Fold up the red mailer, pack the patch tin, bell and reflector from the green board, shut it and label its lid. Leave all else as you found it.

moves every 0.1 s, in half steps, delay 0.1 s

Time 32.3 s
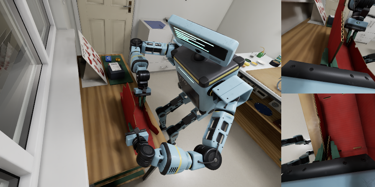C545 R531675396510591459405497470018e510614494 L511663351468533589595505532003e605649306

R475472526
R464454540499500498507
R462444547
R451454546494500495475
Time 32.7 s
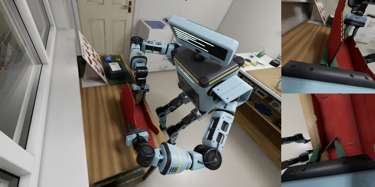C545 R526669401510590459405497470041e510611500 L511663351468533589594504532003e605649306

R430478544488500493500
R412494539485500492460
R405502531485500492500e513518538
R403508519486500494500e507518517
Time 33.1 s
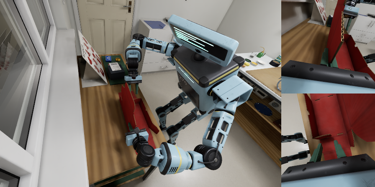C545 R511662411514586452405499470031e513612514 L511663351468533589594504533003e605649306

R399512505488500495500e497520490
R409526488493500498500e489524464
R423542467e484526440
R460548456498504501500
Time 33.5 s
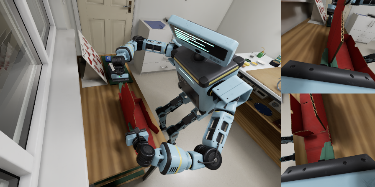C545 R490665412518581444405500470000e513617512 L511663351468533589594504533003e605649306

R506542457500508500500
R534530473501518502500
R546514499502530501500
R545504511502534501500
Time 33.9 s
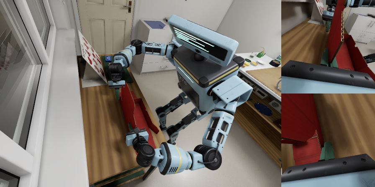C545 R488674404514581443403500477000e512621506 L511663351468533589594504533003e605649306

R539502505504536501500
R531502499504536501500e500476506
R527502494504536499500e498476499
R524502491504534499500e495488485
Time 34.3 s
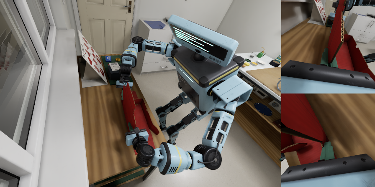C545 R498674405495583444400499507000e513615511 L511663352468533589595504532003e605649306

R521502487506534498500
R519502486504536499500
R516502485504536499500
R514502483503536497500
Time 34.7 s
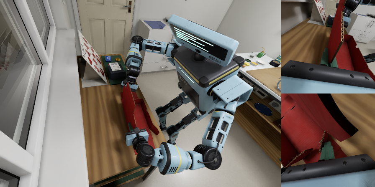C545 R502674403483584449405499530000e512615508 L511663352468533589595504532003e605649306

R513502479503536497500
R511502480504536499500
R508502479504536499500e493500450
R508502477503536497500e495500447
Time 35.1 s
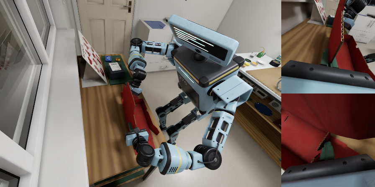C545 R505675400471586457417500555000e510617499 L511663352468533589595505532003e605649306

R505502475503536497500e497504442
R503502476503536497500e499504442
R499502475503534497500
R496502474503534495500
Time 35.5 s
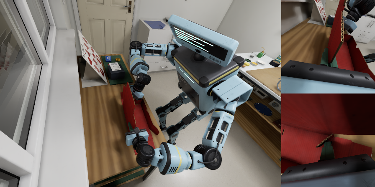C545 R506675394462588470438500578000e510617484 L511663352468533589595504532003e605649306

R493502471501536496500
R486502469501536498500
R478504469502536499500
R480504477500528500500 L502516499
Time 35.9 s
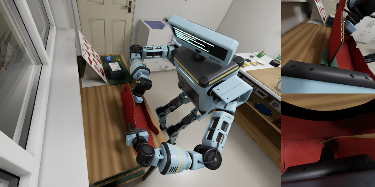C545 R505675388459589481458500591000e511619474 L511663352468533589595504532003e605649306

R488502489500512500500
hold
hold
R509488508498498494500e496488514
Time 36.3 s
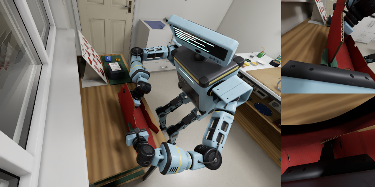C545 R502676385457589487470500595000e512620469 L511663351468533589594504533003e606649306

R526468525497498484500e491480532
R535456533494498475500e490484549
R534462531488498468500e491494555
R528466529484498467500
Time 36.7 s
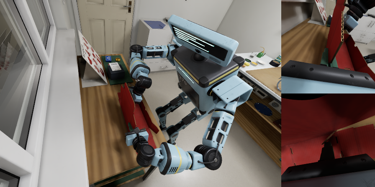C545 R507670390467593484469505595000e511617475 L511663351468533589594505533003e605649306

R522470531484496467500
R507474546484496469500
R487486569486496473500
R471496584487496477500
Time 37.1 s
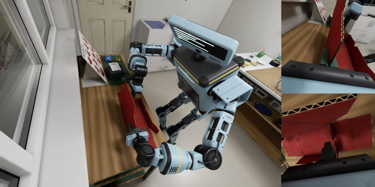C545 R511663398490596472470524592000e510618491 L511663351468533589594505533003e605649306

R464500588487494479500
R470502567489496484500
R486502529
hold
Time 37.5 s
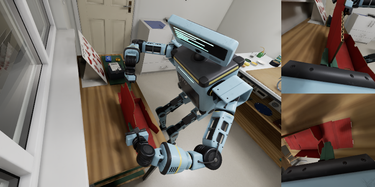C545 R504662416506592462472538588000e514622513 L511663351468533589594504533003e606649306

R499500498
hold
hold
hold
R498502499
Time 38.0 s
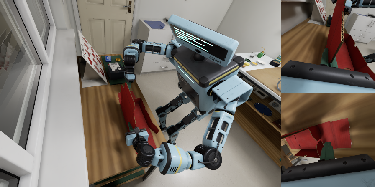C545 R504662416506592462472538588000e514621513 L511663351468533589594505533003e605649306

hold
hold
hold
R476518530499496496500e508498527 L502494499
R454534562498494492500 L502472499
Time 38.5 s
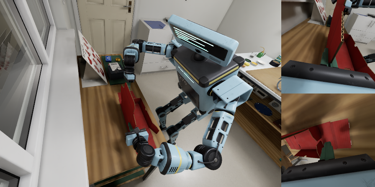C545 R504662416506593462472538588000e514622513 L511663351468533589594504533003e605649306

R445536575496494493500 L500452500
R452540571496492493500 L500452500
R466554548 L500472500
R483562520499498498500
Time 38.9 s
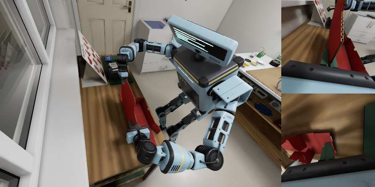C545 R493670431513591461470541586000e518624523 L511655352468535588595503532003e605646304

R497546490 L500500500
R508522470500500500510 L500502500e503494497
R510504476 L500514500
R508494491500500500523 L499528498
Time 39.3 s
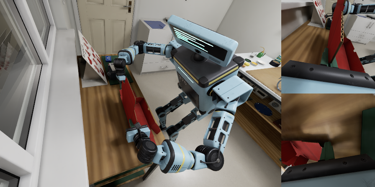C545 R492679430514591460469542585000e518628522 L511654352469534589595503532003e605645304

R507490496 L500536506
R505490496500500500515 L499534511
R508484491 L498534507
R514480485 L498532507
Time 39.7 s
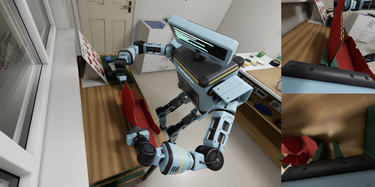C545 R493678430514591461469542585036e518628521 L511660351468536588594503533003e606647305

R522482475499502504500 L500528508
R524484468499504511510
R520476469495508518500e498488499 L504516507
R514466471490512524510e500482506 L507516508
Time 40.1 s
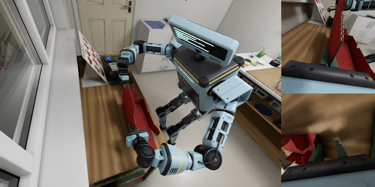C545 R496673425510591460469541586046e518626520 L511663351468532589594504533003e606649306

R512464465487512527500 L511516509
R512468463485514525508 L511516509
R513476459482512522500
R513486454480512518505
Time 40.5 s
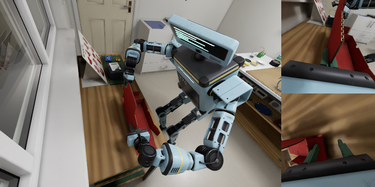C545 R500665417486586451470544585064e518625521 L513663351468533589594504533003e607649305

R514496450482510516500
R512502450486510515500
R511510453488510514500
R510514455489508514488e493524464
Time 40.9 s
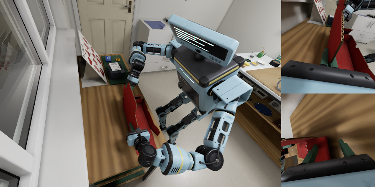C545 R503664408473577442471550581069e517628517 L513663351468533589594504533003e607649305

R507510462491508513500
R505504467493508511471
R501500475492508509500
R498500480494508508500
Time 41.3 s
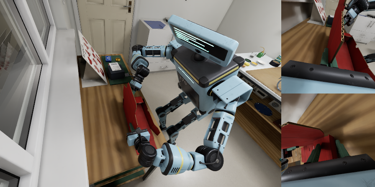C545 R505665399461568438471555579039e516635509 L513663351468533589594505533003e607649305

R497500489497504505500
R496502495501500502497
R496508499514500504500
R498512499526500509500
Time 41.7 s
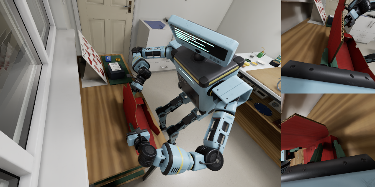C545 R505664397457565438472556578037e516636507 L513663351468533589594504533003e607649305

R498516499533500511500
R498520501534500511497e485476450
R499524502536500510500
R499528502538500509500
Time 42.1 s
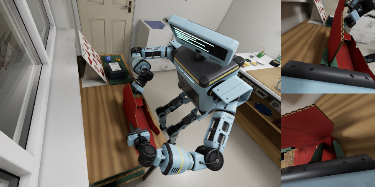C545 R505665396451572451467537587034e513632498 L513663351467533589594505533003e607649305

R498536501538500509500
R498548501538500507500
R499564502535500506500
R499578502532502501504e504512457
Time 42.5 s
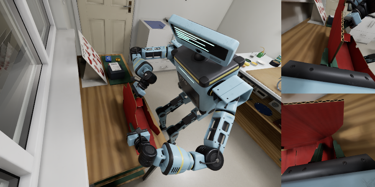C545 R505665396443576468465514593034e511628487 L513663351467533589594504533003e607649305

R496546499516502504500e504506472
R499536502
R501524502
R499514502503500497497
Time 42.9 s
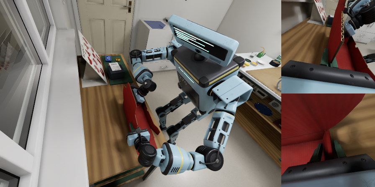C545 R505677395441578478466501594038e512631481 L513663352468533589594504533003e607649305

R499504502502500499500
R497494503501500502490
R495490506
R493490511501500502492
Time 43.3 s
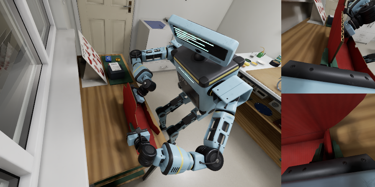C545 R505677396443579479466500594026e512631481 L513663352468533589594504533003e607649305

R493490511
R495492510501500502492
R495492510
R496490507501500502493
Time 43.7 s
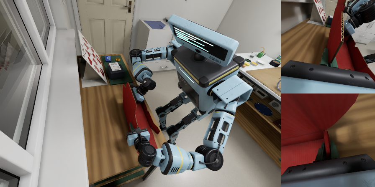C545 R504676397443579478466501594013e512630483 L513663352468532589594504533003e607649305

R497490505502502501494
R502490499500500500495
R501492498
R499492498
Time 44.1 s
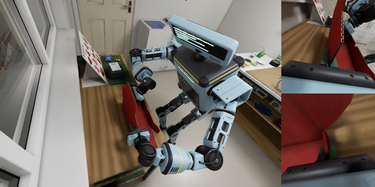C545 R504675398442579481467499594009e512629483 L513663352468531589595504532003e607649306

hold
hold
hold
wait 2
R502512499496498499508
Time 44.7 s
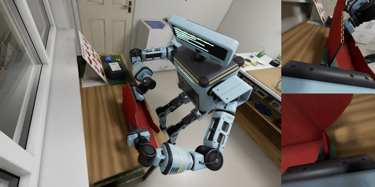C545 R504674398442579481467498594008e512629482 L513663352468532589594504533003e607649306

R501530502
R501536502e503514510
R501536502502498499508e501510504
R501540502504498499508e502514501
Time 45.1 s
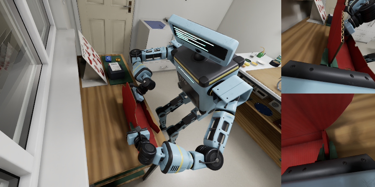C545 R504677398442578479467501594009e512631484 L513663353468535588594504533003e607649305

R501544504e505518503
R499542502
R499540502
hold
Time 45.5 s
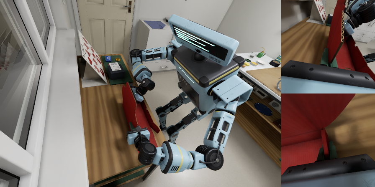C545 R504678399444580480467501594009e512631484 L513663353468535588594505533003e607649305

hold
hold
hold
hold
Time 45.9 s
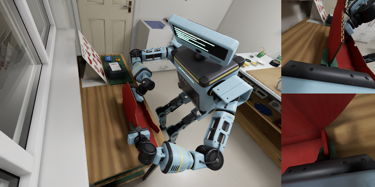C545 R504679399444581480467501594009e512631484 L513663353468535588594504533003e607649305

hold
hold
hold
L497504497500500500500
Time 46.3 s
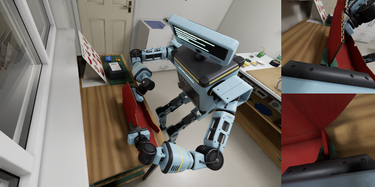C545 R504679399444581480467501594009e512631484 L513663353468535588594504533003e607649305

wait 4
L498502499
hold
hold
hold
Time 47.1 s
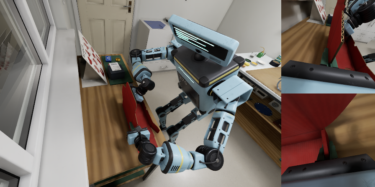C545 R504679398444581480467500594009e512631484 L513663353468535588594504533003e607649305

R496528501500498506490 L498502499500500500521
R497520503 L498502494
R497518503 L509496466496500495500
L522490435491500492500
L525482411487496491500
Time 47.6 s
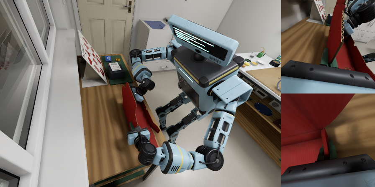C545 R505678397445580477465502593009e512631483 L514663351470536588595502531003e608647304

L523474397483496493514
L510484428479500492500
R496518507500498508500 L492502452473500487488
R496518507 L478518467469500486500e466462500
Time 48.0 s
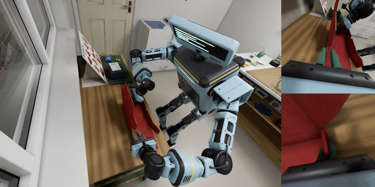C545 R504679398445581480467501594009e512631483 L518659334470547583594501533017e610641300

L468532483467500487495
L469544501465500488500
L476550518467500489500
L491554532472496490500
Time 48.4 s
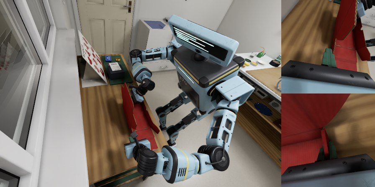C545 R504679398445581480467501594009e512631483 L512667331477571566594500533000e600635302

L507552538476488490500
L530536529486478494500
L546514520493468498500
L543504516498464499500
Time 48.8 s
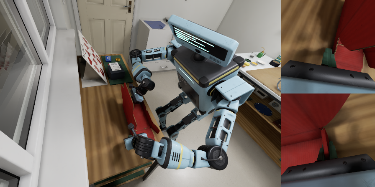C545 R504679398445581479467501594009e512631484 L516676338474581552590500544000e608637299

L531502520497464497500e550492479
L521504521497466497500e533492486
L516504520497466497500e524496491
L515504521498464494500e515498493
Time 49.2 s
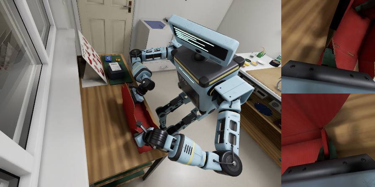C545 R505679398445581479466501594009e512631484 L522676341463582543576501565000e616636296

L508502520499464496500
L506502521497464497500
L504502522498464494500
L501502523498464494500
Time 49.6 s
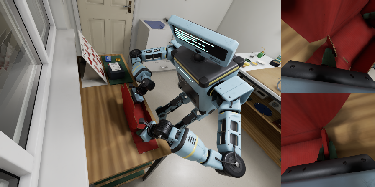C545 R505679398445581479466501594009e512631484 L525676346454584528553500585000e617636295

L498502521499464496500
L494502523499464496500
L492504523499464496500
L490502524499464496500
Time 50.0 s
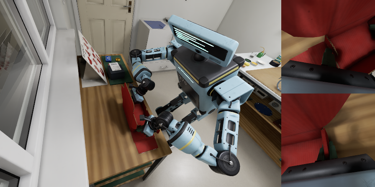C545 R504679398445581479466501594009e512631484 L524676351451586514527500596000e611639298

L490502522501464496500
L486502523501464496500
L484504522498466494500
L479502519499464496500
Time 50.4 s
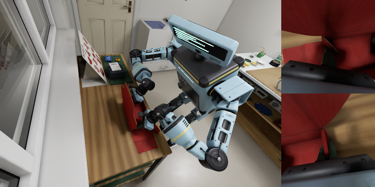C545 R504679398445581480467501594009e512631484 L522676355451587502503499600000e605642303

L474502516501464498500
L467502514501464498500e451502538
L464502511499468498500
L477502507499480498500
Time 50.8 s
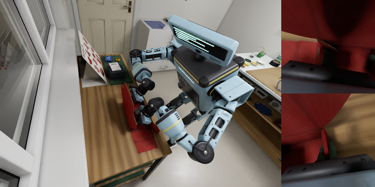C545 R504679398445581480467501594009e512631484 L517677359455589489475499597000e593644311

L492502502
hold
hold
hold
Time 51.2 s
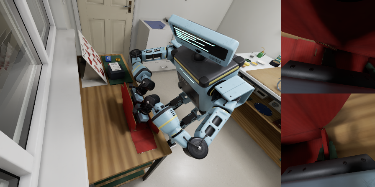C545 R504679398444581481468501595009e512631484 L514677360458589485466500594000e590644314

L524476495508502493500
L552452493517502487500
L562446492525502484500
L561452496531504484500
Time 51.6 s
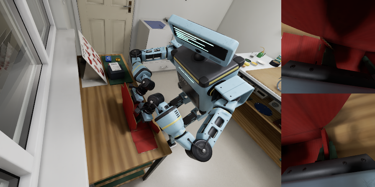C545 R504679398445581480467501594009e512631484 L521670359463593493467494594000e592642311

L576466502530504481500
L592480508527506477500e548496467
L603492511522508477500e555498467
L606502512520506477500
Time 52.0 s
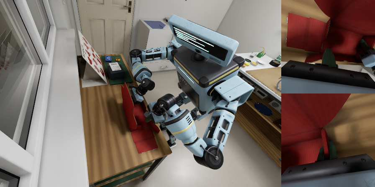C545 R504679398445581479466501594009e512631484 L539664360477596513467479592000e601641304

L595520509515506481500
L576538502512506484500
L542550487507504489500
L510554472
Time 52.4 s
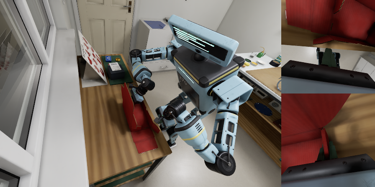C545 R504679398445581479466501594009e512631484 L558669361490597524468474591000e615643299

L481538458
L460514451
L440504462
L429504480
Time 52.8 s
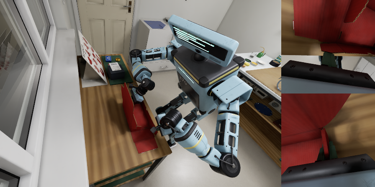C545 R504679398445581480467501594009e512631484 L552675351491596525468474591000e620644298

L429504507
L434504530
L451504552
L474504566
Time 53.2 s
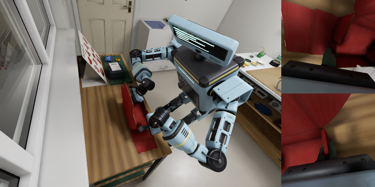C545 R504679398445581480467501594009e512631484 L537677356491597525468474591000e605646305

L502504570
L523506564
L520504540
L506502513
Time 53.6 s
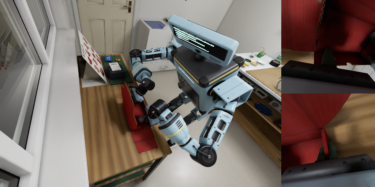C545 R505679398445581479465501594009e512631484 L539677368491597524468474591000e601649309

hold
L498498499e501492496
L482476480499500504500
L463452459497498509500
